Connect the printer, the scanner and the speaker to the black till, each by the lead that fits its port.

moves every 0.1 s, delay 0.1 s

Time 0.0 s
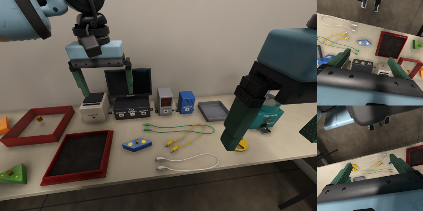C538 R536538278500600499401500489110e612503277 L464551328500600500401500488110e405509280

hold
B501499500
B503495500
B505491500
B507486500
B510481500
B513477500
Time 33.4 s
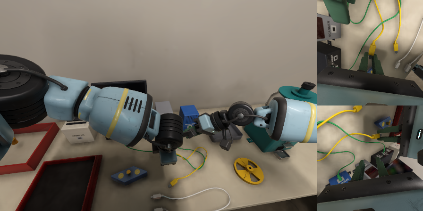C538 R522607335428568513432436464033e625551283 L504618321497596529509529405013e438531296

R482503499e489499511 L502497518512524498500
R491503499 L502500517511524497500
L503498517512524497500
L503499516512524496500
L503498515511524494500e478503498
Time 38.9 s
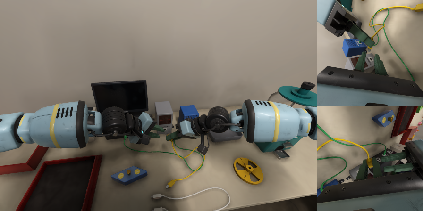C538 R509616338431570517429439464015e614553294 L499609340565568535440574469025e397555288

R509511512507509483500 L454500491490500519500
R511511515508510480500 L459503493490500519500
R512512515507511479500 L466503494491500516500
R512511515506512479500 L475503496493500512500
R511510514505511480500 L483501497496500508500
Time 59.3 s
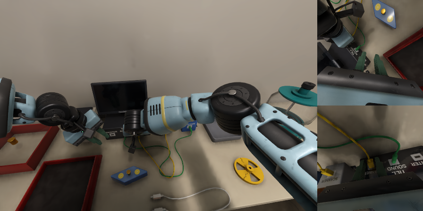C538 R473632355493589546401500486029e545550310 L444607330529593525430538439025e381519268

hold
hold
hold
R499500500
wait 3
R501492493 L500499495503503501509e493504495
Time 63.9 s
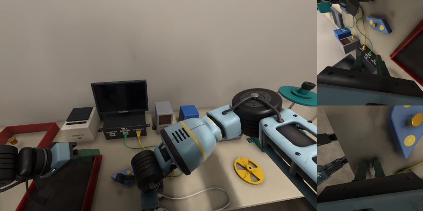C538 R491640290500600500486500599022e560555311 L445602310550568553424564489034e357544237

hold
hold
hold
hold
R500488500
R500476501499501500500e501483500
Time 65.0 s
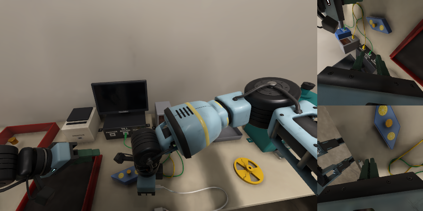C538 R490624294499600490504510599003e564547312 L445602310550568553424564489034e357545237

R495484518487524503500
R495489519488524504500
R495493519488524505500 L501500500
R494495519488524506500 L509500502
R493495520489524508500 L518501504
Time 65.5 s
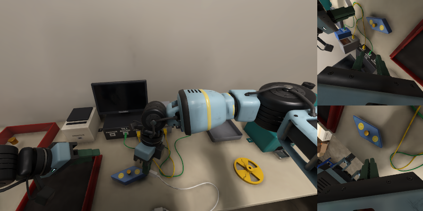C538 R487617303486595471541532585003e573551311 L445602310550568553424564489034e357545237

R494495521490524509500 L530502508
R493495522491524510500 L540503511e521499548
R493495523491524510500 L545503512e527501552
R493495522492523511500 L545502511e529504549
R493495522494524512500e519508494 L539502509e528506541
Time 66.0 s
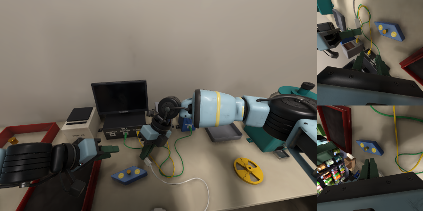C538 R483613316454582467567557548003e582558309 L462603315550568553424564489034e366544257

R493494522495523512500 L532502508e525505531
R494493521497520511500 L523501506
R495497517497517509500 L516502504
R497497513498513507500 L508501502
R498497509499509505500
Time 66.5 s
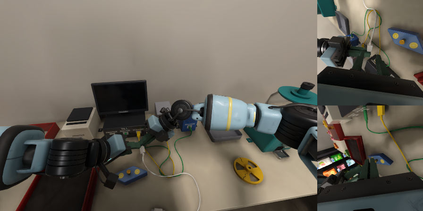C538 R480611327428568483566574515003e591562306 L478605319550568553424564489034e378547273

hold
R499500501
R500500500500500500500
R500500500
hold
hold
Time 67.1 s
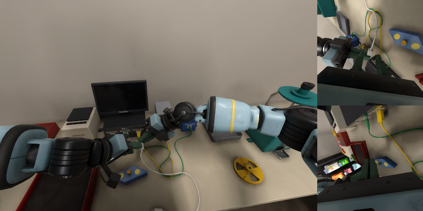C538 R479610329424564489563577509003e592563305 L479605319550568553424564489034e378547274

L504504502499499501500
L508508505
L510511507499499501500
L509511508
R500500500 L507510507500499500500
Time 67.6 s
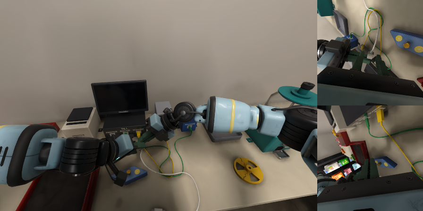C538 R479610329424564489563577509003e592563305 L481608321549570553423563487034e382549277

L505508505
L503505503
hold
hold
L500500500500500500466
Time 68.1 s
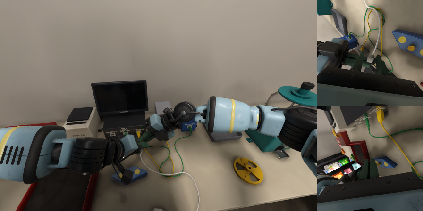C538 R479610329424564489563577509003e592563305 L484611323548570553424563487034e384552279

hold
hold
hold
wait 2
R499501500500500500519
hold
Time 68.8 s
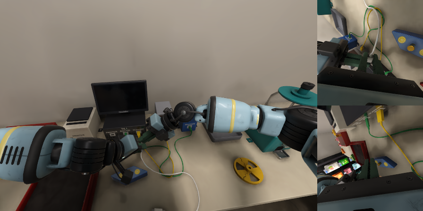C538 R479610330424564489563577509003e592563305 L484611323548570553423563486016e384552279

hold
hold
R504496501
R511490502
R520485504501501498500 L497502503500500503500
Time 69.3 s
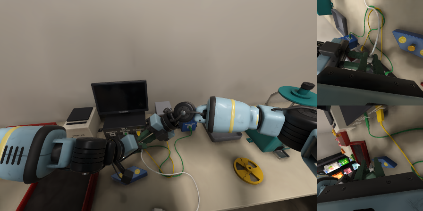C538 R480610330424564489564577509022e593563305 L484611323548569553424563487016e385552279

R528482505501500493500 L492506507499500508500
R529486505502500487500 L485511514498501514500
R524495504502500481500 L478516521497501520500e518474513
R518503503502500479500 L473519525496501524500
R515504503502500481500 L471519526496500526500
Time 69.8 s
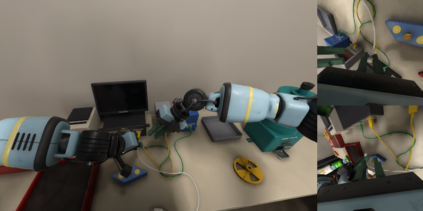C538 R492603332437577491576564511022e598552304 L478615329534579551413547486016e389545283

R512501502502500485500 L473517525497500525500
R509501502502500489500 L477515521497501522500
R505501501501500494500 L481511516498501517500
L486507512499500512500
R500500500500500499500 L492504507499500507500
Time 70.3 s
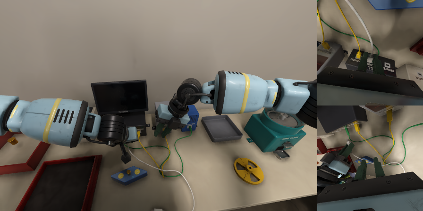C538 R498604333457590494589543513022e593543306 L464624340500589546401507486016e402537289

L497501503500500503500
hold
hold
hold
hold
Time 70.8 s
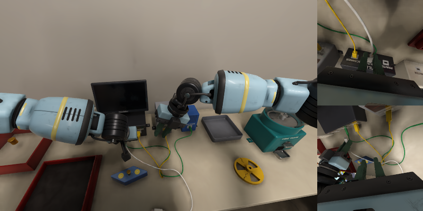C538 R499604333458591494590542513022e593543306 L462624343494589545401500486016e404537290

hold
hold
L491505501
L481509502
L474511504
L471511504e484502492
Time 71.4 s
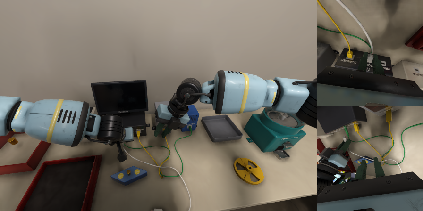C538 R498604333458591494590542513022e593543306 L458626343494589545401500486016e402538289

L470513504499500500500e482506491
L472511505e479515489
L479509508e485515492
L486505511
L494503507
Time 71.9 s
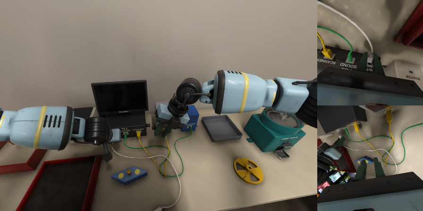C538 R499604333458591494590542513022e593543306 L443633347494589544401500486016e392544285

hold
hold
hold
L499500504
L499500507
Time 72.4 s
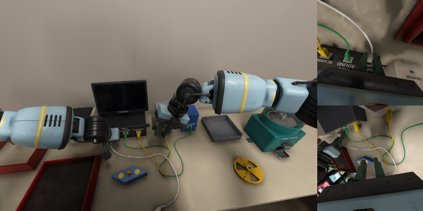C538 R498604333458591494590542513022e593543306 L442633348494589544401500486016e392544285

L499500509
L499499511
L499500516
L499500517
L499500516
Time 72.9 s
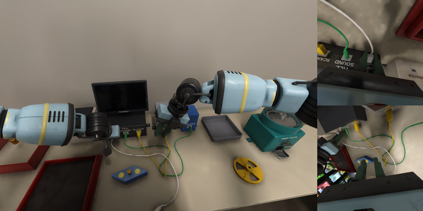C538 R498604333458591494590542513022e593543307 L441633352493590543401500485016e393545286

hold
hold
R500501503
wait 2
L500500510
L501500506
L502500502
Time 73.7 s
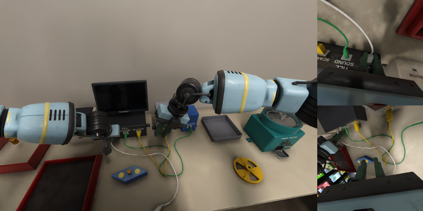C538 R498604333458591494590542513022e593543307 L441633352493590542401499486016e394545287

L502500500
L502500499
hold
hold
L502500499500500500514
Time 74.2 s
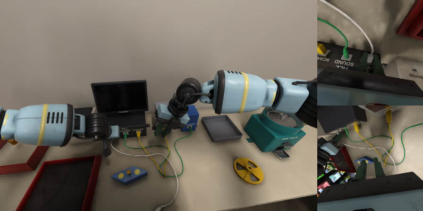C538 R498604333458591494590542513022e593543306 L441633351493589544401500486016e393545285

hold
hold
hold
hold
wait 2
L501500497498500499492
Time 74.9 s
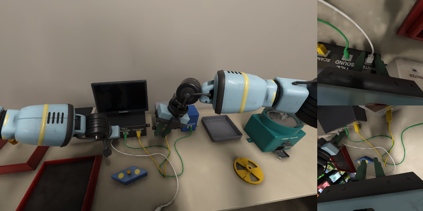C538 R498604333458591494590542513022e593543306 L441633351493589544401500486030e393545285

L502501494495500499500
L502501492493500499500
L502502491492501499500
L502502492493501499500
L501501494494500499500
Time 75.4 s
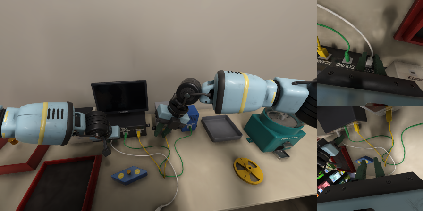C538 R498604333458591494590542513022e593543306 L442634348495593536401500486022e393544285

L501501496
hold
hold
L500500500500500500478
hold
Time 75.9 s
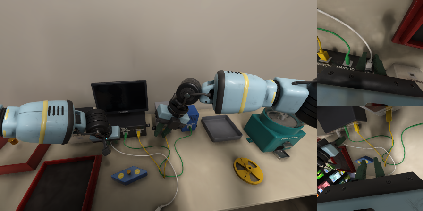C538 R498604333458591494590542513022e593543306 L443634346496595531401500486022e393544286

hold
hold
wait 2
L500500504
L500500508
L499500512
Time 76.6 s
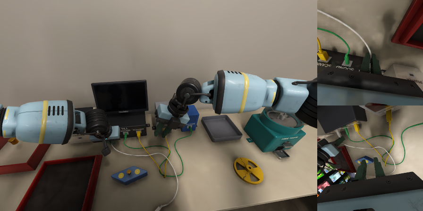C538 R498604333458591494590542513022e593543306 L442634346496595531401500486005e394544286

L499500515
hold
L499499515
hold
hold
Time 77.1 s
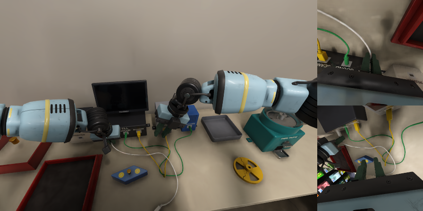C538 R498604333458591494590542513022e593543307 L442635347495596528401500486005e394545287

L499499518
L498499521
hold
L499498520
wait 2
L500498514
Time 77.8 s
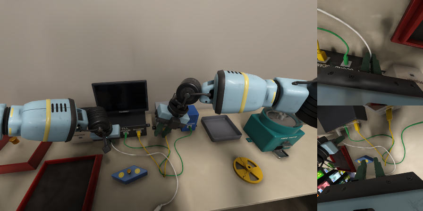C538 R498604333458591494590542513022e593543307 L442635348495596527401499486006e395545288

L501498509e500495500
L502498504
L502498500
L503498499
hold
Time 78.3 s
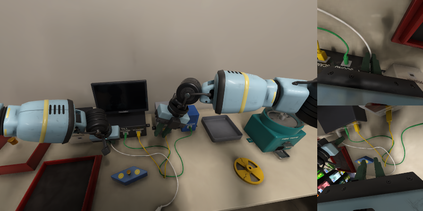C538 R499604333458591494590542513022e593543306 L442634346495595530401500486006e394544286

hold
L502498499500501500524
hold
hold
hold
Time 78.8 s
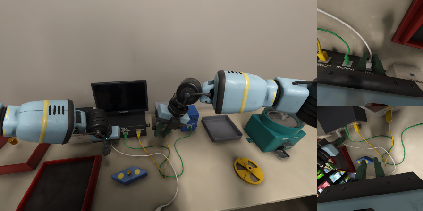C538 R498604333458591494590542513022e593543306 L443634346495595530401500486025e394543286

hold
hold
hold
L500500500500500500492
L500500500
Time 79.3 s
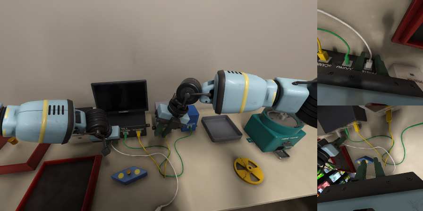C538 R498604333458591494590542513022e593543306 L442634346496595531401500487030e394543286

hold
hold
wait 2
L500500500500500500478
hold
hold
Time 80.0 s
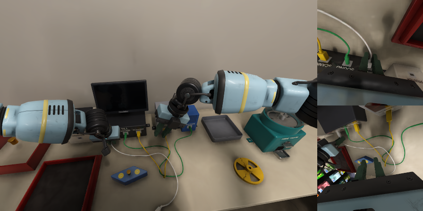C538 R498604333458591494590542513022e593543306 L442634346495595530401500486007e394543286

hold
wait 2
L500500504
L500500508
L499500511
L499500515
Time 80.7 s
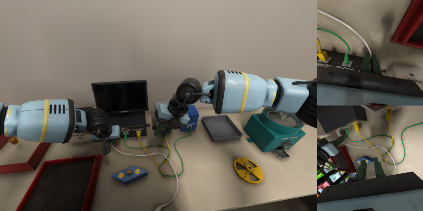C538 R498604333458591494590542513022e593543307 L442634346495596529401499486005e394544287

hold
L499499515
hold
hold
L499499518
L498499521
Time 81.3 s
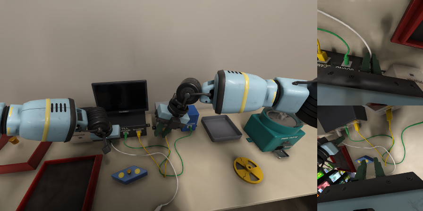C538 R498604333458591494590542513022e593543307 L442634347495596528401499486005e395544287

hold
hold
hold
L500499515
L501499509505500499500
L502498504
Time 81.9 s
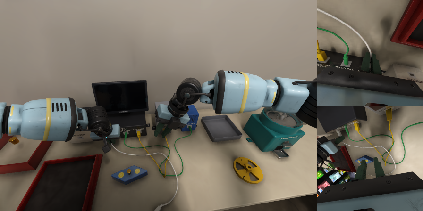C538 R498604333458591494590542513022e593543307 L442634347495596527401499486006e395544288

L502498500
hold
L502499500
hold
hold
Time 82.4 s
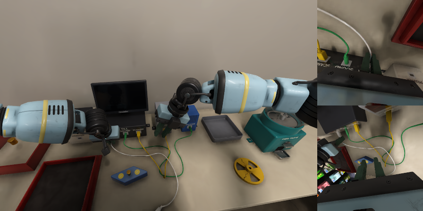C538 R499604333458591494590542513022e593543306 L442634346495595530401500486006e394544286

L502499499500501500524
hold
hold
L500500500
hold
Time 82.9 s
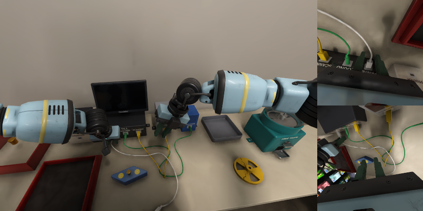C538 R498604333458591494590542513022e593543306 L443634346496595530401500486030e394544286

hold
hold
L498499506504500501500
L497498512508500501500
L497498513508500501500
L498498511507500501500
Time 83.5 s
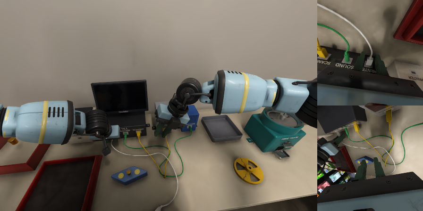C538 R498604333458591494590542513022e593543306 L442634349495593537401500486030e394544286

L499499507
L500500502502500500500
hold
hold
hold
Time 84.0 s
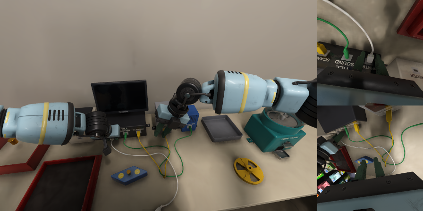C538 R498604333458591494590542513022e593543306 L441633351494591542401500486030e394544286

L500500500500500500470
hold
hold
hold
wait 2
L501499501498500499500
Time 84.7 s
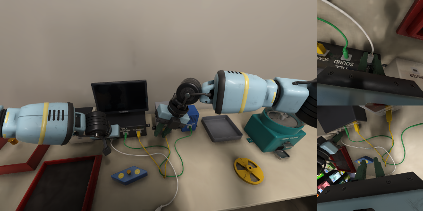C538 R499604333458591494590542513022e593543306 L441633351494590542401500486016e393544285

L501499501496500499500
L501499502495500499500
L501499504496501500500
L500499507497501500500
L500499510
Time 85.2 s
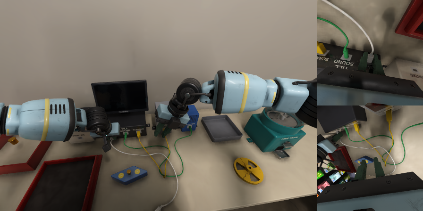C538 R499604333458591494590542513022e593543306 L441633351494594535401499486016e395544287

L500500510
hold
hold
L501500505e501496500
L501500500
L502500499
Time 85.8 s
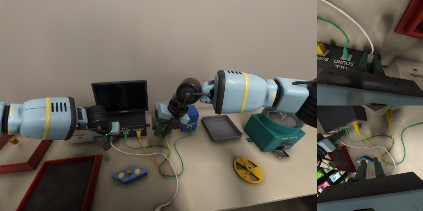C538 R498604333458591494590542513022e593543306 L441633352495594534401499486016e395544287

hold
hold
L502499500500500499514
hold
hold
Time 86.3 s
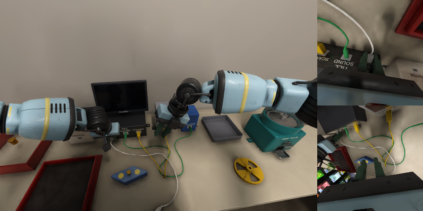C538 R499604333458591494590542513022e593543306 L441633351494594535401499486016e395543286

hold
L499500500
hold
hold
hold
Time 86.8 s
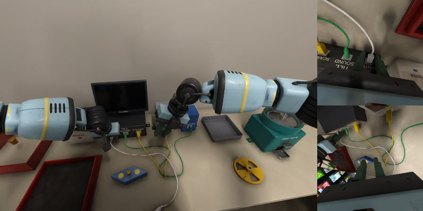C538 R498604333458591494590542513022e593543306 L441633351495594535401500486030e395543286

R500502495500495499500 L501492494
R500503490501490498500 L502484488
R499505484501484497500 L502475482501500499500
R499506479501479496500 L503470476501500497504
R499507477502475496500 L504466470503500491500
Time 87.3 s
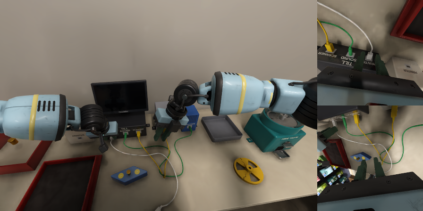C538 R498606328463592488587539529022e592544306 L442625345496593536401502486030e391539284

R499508476503474496500e488498504 L506465466504500484500
R499508476503475495500 L506464463505500479500
R500507476503475495500 L506463461507499477500e458499451
R500507477503474496500 L507464461507499477500
R500507477504474497500 L507465463506499477500
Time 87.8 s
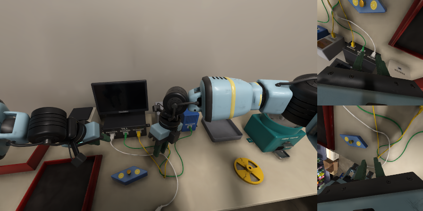C538 R498610315479596479567530568022e586544308 L446605326526585545407535487034e372534264

R500508478504475497500 L505470469505499480500
R499508478504475498500 L504474475504499484500
R499508479505475498500 L503481481503499488500
R499507478505474498500 L503487487502499492500
R499507479505474499500 L501494494501500496500
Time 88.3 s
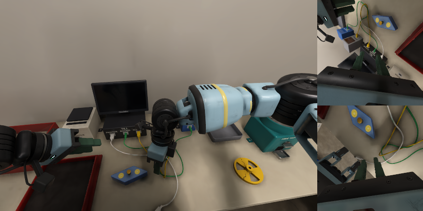C538 R498614303494598481528520594022e579544310 L448591312549570553422562489034e359540241

R499507479505475500500 L500499499500500498500
R498508479505475500500
R498509479505475500500e484498502
R498510479505475501500e484498501 L500500500
R497511479505475501500
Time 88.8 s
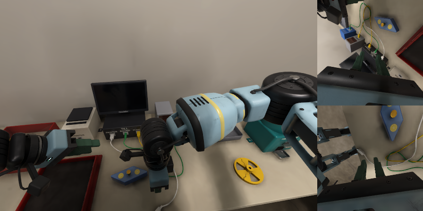C538 R497618291502599489481511598022e571544311 L448590311550568553424564489034e358541238

R497512479505475502500
R497514479504476502500
R497512482504479502500
R498510485503482502500
R498507489502487502500
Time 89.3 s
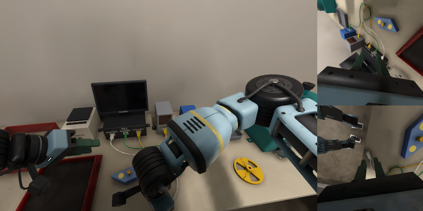C538 R496625281502600499441502581022e564546312 L448590311550568553424564489034e358541238

R499505493501492502500
R500503497500496501500
R500501499
hold
hold
hold
